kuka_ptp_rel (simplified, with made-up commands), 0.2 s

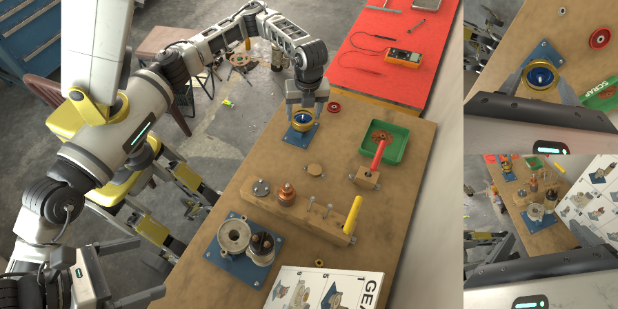R joints 12 65 38 135 -65 88 -22, 313 -243 216, 47 67 -58, 88 -40 25, 110. L joints 99 65 -87 106 -84 100 158, 417 314 78, 0 0 -100, 89 45 0, 69. Torso joints 281. Base. Camera 559 -257 731, -34 46 -82, 88 46 -11

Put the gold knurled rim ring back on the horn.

L: PTP_REL {A1 -0.46, A2 0.11, A3 -0.18, A4 0.17, A5 -0.34, A6 -0.53, A7 0.00}
L: GRIP(59.2)
